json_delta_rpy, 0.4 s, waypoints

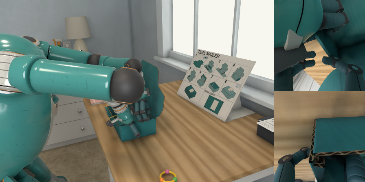R 444 -132 14, 38 1 -92, 2 100 2, 6, tips 0 -13 129, 12 11 129, -12 10 129. L 483 -158 81, 3 -43 -90, 62 72 -32, 14, tips 0 15 127, 12 -16 131, -12 -17 131. Base. Camera 179 -933 524, 31 89 -34, 93 -35 -7

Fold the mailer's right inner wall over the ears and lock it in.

{"right": {"position": {"x": 1.4, "y": 0.0, "z": -0.7}, "rotation": {"roll": 0.1, "pitch": 0.0, "yaw": 0.0}, "grip": 0.08, "thumb": {"thumb_x": 0.0, "thumb_y": -2.1, "thumb_z": 0.1}, "index": {"index_x": 0.0, "index_y": 2.2, "index_z": 0.4}, "middle": {"middle_x": 0.0, "middle_y": 2.2, "middle_z": 0.2}}, "left": {"position": {"x": -0.5, "y": 5.7, "z": -23.1}, "rotation": {"roll": -0.4, "pitch": 1.9, "yaw": 0.2}, "grip": 0.26, "thumb": {"thumb_x": 0.0, "thumb_y": 18.0, "thumb_z": 9.0}, "index": {"index_x": 0.0, "index_y": -0.6, "index_z": 0.5}, "middle": {"middle_x": 0.0, "middle_y": -0.3, "middle_z": 0.5}}}
